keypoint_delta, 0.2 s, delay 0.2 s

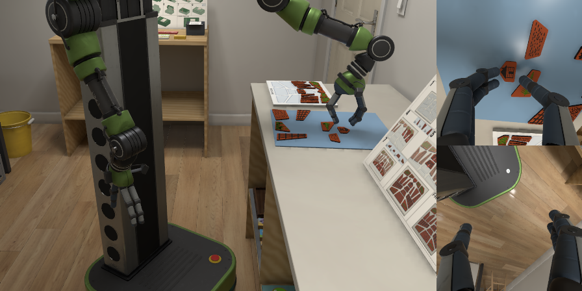R -264 696 1005, 5 99 -14, 64 -14 -76, 126, tips 0 -75 146, 12 74 147, -12 74 147. L 401 484 1207, 1 100 1, -100 0 3, 32, tips 0 25 145, 12 -24 146, -12 -24 146. Base. Camera 1347, 0 43 90, 100 -1 0

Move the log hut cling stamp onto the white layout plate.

R500500500i500500500m500500500 L501519501495500497504501497t500500500i500499500m500501500 B500500500
